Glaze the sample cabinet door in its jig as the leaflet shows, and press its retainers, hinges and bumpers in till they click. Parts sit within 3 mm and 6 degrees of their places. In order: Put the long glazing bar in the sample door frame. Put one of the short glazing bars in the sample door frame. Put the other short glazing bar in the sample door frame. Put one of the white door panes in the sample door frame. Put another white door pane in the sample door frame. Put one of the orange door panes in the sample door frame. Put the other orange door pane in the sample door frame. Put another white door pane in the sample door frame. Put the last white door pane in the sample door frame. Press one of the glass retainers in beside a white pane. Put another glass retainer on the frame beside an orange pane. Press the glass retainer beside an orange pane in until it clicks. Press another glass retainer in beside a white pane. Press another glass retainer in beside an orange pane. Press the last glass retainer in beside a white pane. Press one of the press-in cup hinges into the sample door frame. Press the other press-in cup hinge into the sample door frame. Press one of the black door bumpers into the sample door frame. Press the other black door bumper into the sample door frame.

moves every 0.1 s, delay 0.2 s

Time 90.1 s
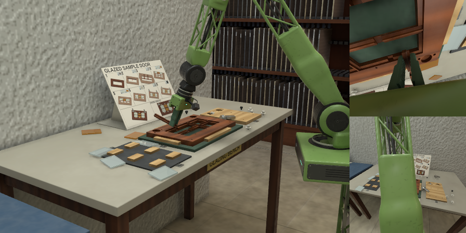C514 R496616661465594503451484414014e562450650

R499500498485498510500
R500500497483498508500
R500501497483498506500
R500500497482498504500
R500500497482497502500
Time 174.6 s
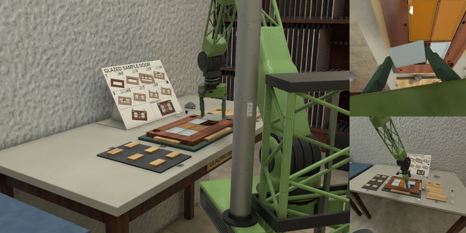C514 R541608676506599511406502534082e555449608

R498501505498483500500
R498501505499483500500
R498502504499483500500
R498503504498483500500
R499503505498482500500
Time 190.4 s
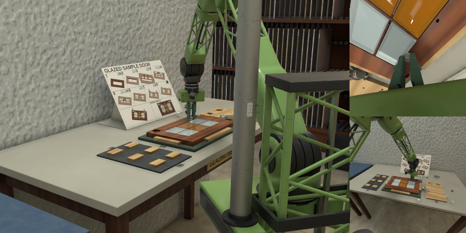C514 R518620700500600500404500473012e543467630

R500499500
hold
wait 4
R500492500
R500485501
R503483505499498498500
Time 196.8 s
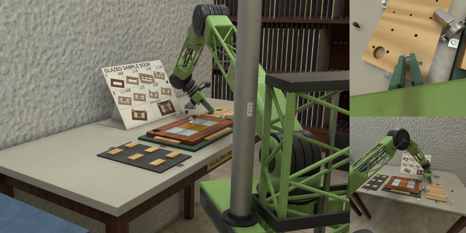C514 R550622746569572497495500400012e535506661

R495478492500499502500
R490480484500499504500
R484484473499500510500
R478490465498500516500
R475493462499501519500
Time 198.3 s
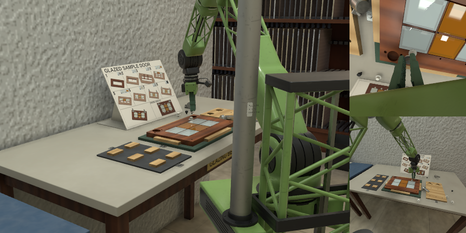C514 R519611700504600499486500401012e543465627

R480507468502505509500
R486508477501503506500
R490508484500502503500
R495506491
R498504497
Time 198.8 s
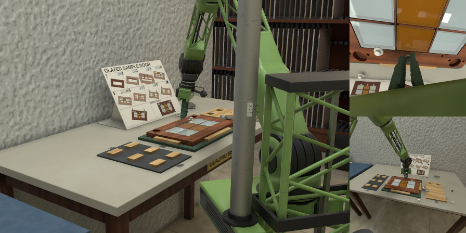C514 R508614683487599504476501403012e542458618

hold
R500501500
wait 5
R500501500
R500502500
R500503500
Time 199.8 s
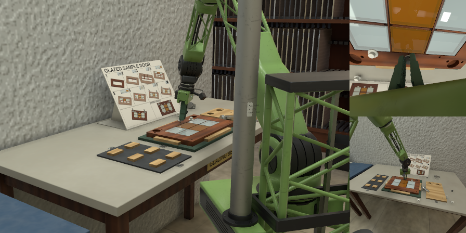C514 R507615681487599503475500403012e541458618

R500504500
R500504500
R500504500
R500505499
R500500500
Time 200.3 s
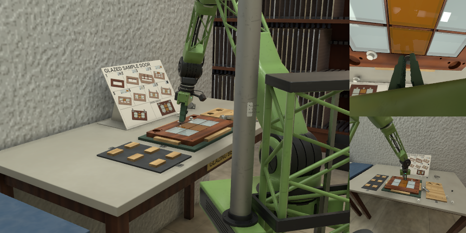C514 R507617681487599503475500403012e541459619

hold
hold
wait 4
R500500499
R501499499
hold
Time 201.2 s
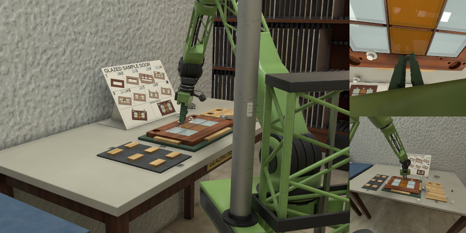C514 R507617681487599503475500403012e541459619

hold
R500502500
R500503500
R500505500
R500507500
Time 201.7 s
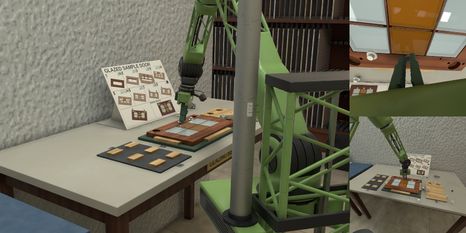C514 R507617681487599504475500403012e541459619

R500507499
hold
R500500500
hold
hold
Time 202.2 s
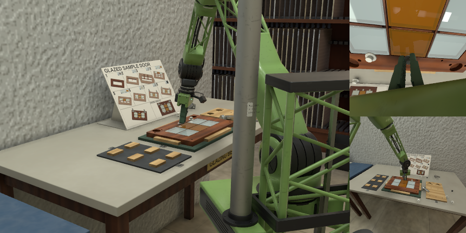C514 R507619681487599504475500403012e540460620

hold
hold
hold
R500500500500500500510
hold
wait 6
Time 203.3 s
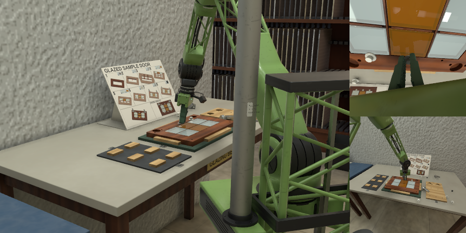C514 R507619681487599503475500403014e540460620

hold
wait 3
R500496500500502499500
R500490500499504498503
R500485500498506496500
R500483500498507494500
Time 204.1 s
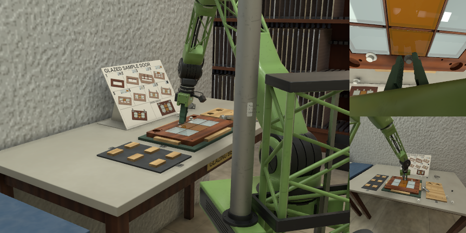C514 R507618681488599504473500404022e540459619

R498483500498507494500
R497485500498507495500
R497489501499506496500
R497492501499504497500
R498497501499502498500
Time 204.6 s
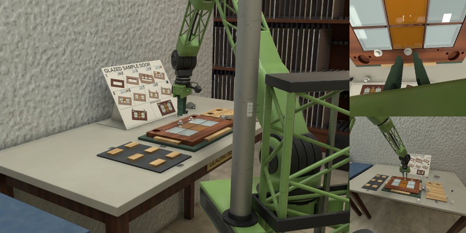C514 R507609681497600501461500408025e539456614

R499501501
hold
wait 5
R500504500
R500508499
R500512499
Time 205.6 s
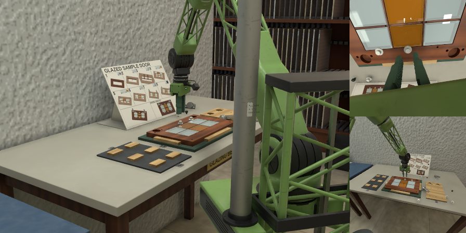C514 R506608682500600500459500409025e538456614

R500513500500501500500
R500516500
R500516500
R500513500
R500510500
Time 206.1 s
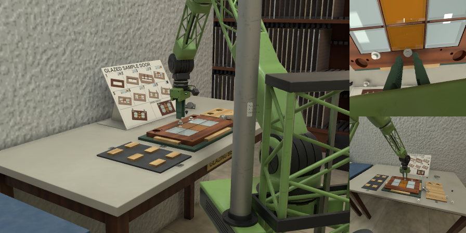C514 R506614682500600500458500409025e536459617

R500506500
R500503500
R500501500
R500500500500500500475
R500500500
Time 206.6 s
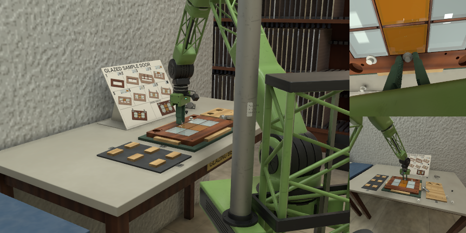C514 R506619682500600500458500409025e535462620

hold
hold
hold
hold
hold
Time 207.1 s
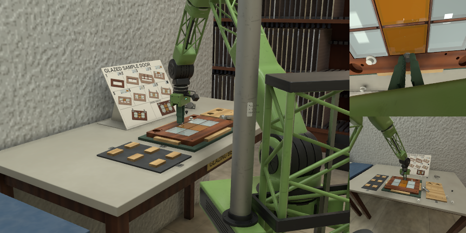C514 R506619682500600500458500409012e535462620

hold
R500503500
R500505500
R500507500
R500508500
R500509500
R500509500
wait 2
R500506500
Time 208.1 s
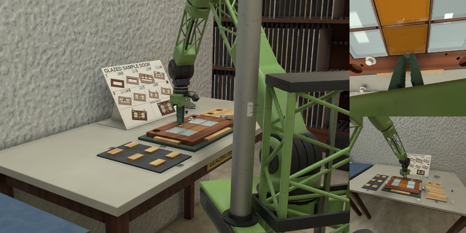C514 R506620682500600500458500409012e534462621

R500503500
R500501500
R500500500
R500499500
hold
hold
hold
hold
R499498500
hold
hold
hold
R500498500500500500511
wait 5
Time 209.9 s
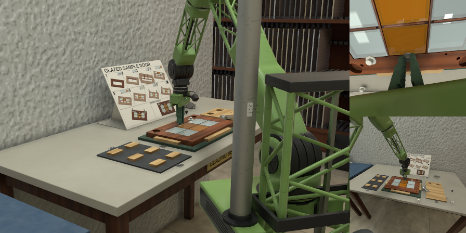C514 R506619682500600500458500409014e534462620

hold
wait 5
R500501500
hold
hold
hold
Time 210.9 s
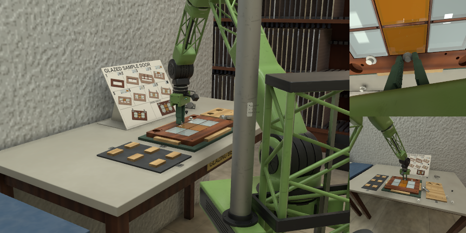C514 R506619682500600500458500409023e534462620

R500493500
R500485502
R500481510500502500500
R499484522500505500500
R499489537500510500500
R498492547500515500500
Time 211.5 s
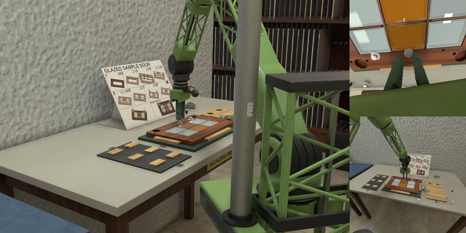C514 R506614683500600500457500410023e536460618

R498497552500517500500
R498498551500518500500
R498501550500518500500
R499502549501518500500
R499503550501518500500
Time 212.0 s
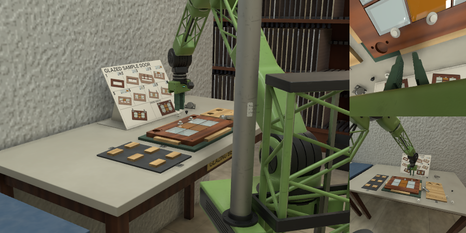C514 R505610708500600500435500424023e537468629

R498504549500518500500
R498506544500515500500
R499505536501511500500
R499505526501508500500
R499506518501505500500
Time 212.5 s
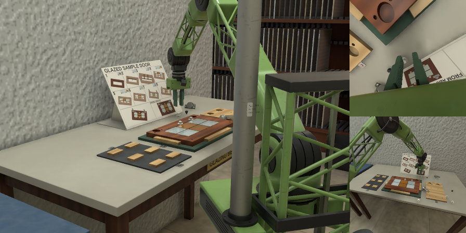C514 R504612734500600499414500449023e536483644

R499504510501503500500
R500503505
hold
hold
hold
